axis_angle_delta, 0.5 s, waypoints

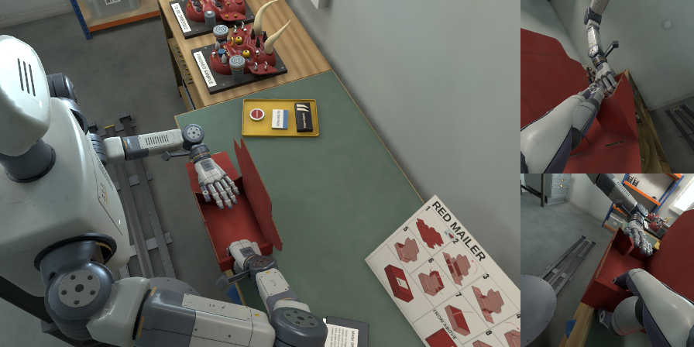R 348 -78 22, -17 7 -98, 5 100 6, 10, tips 16 39 122, 21 63 124, 5 65 123, -13 66 121, -28 66 109. L 356 144 9, -6 -60 -80, -22 79 -57, 28, tips 49 -106 74, 27 -144 96, 4 -153 102, -17 -145 98, -40 -123 84. Camera 254 -497 1181, 20 50 -84, 93 -37 0

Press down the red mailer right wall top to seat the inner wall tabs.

right position: -0.6 0.3 0.7; rotation: 0.00 1.00 0.00 8.8; gripper: 0.7; thumb: 0.0 0.1 0.0; index: 0.0 -0.3 0.0; middle: 0.0 -0.3 0.0; ring: 0.0 0.0 0.0; little: 0.0 0.0 0.0
left position: 0.0 0.0 -0.3; rotation: 0.14 0.99 0.02 0.7; gripper: 2.8; thumb: 0.0 0.0 0.1; index: 0.0 0.0 0.0; middle: 0.0 0.0 0.0; ring: 0.0 0.0 0.0; little: 0.0 0.1 0.2
